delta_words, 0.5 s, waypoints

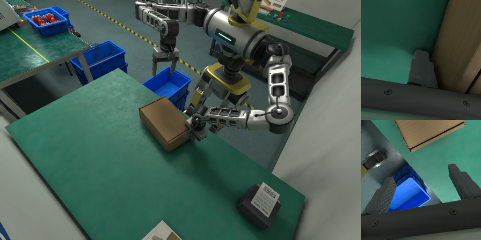R -36 541 701, -12 99 -9, -88 -14 -46, 85. L 135 767 465, -1 100 0, -61 -1 80, 0. Base. Camera 787, 7 79 61, 100 -9 0

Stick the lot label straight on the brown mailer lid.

R up 1 L right 19 up 81 near 16 ccw 1 tipright 1 open 1 B501500500
